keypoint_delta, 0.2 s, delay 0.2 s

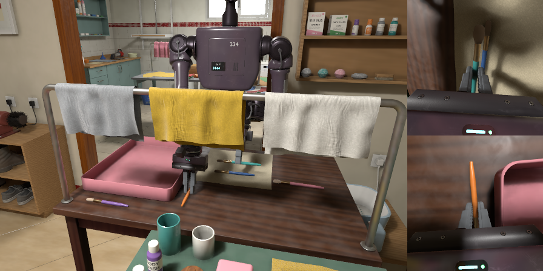R -50 495 808, -5 98 -20, -97 0 23, 10. L 128 449 933, -7 95 -32, 24 32 91, 10. Base. Camera 510, 0 35 94, 100 0 0

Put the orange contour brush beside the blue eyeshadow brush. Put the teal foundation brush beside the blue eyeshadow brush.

R500500500496500501505500499 L495531532496495485498496494
